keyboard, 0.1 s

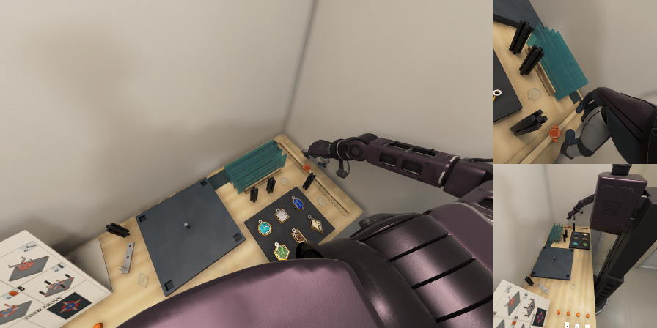R 243 589 381, 8 99 11, -80 0 60, 19, tips 13 17 91, 14 61 91, 5 37 63, -8 34 55, -18 33 50. Base. Camera 1554, 0 85 53, 100 0 0

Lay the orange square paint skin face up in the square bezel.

> d4 f16 w10 i1 e2
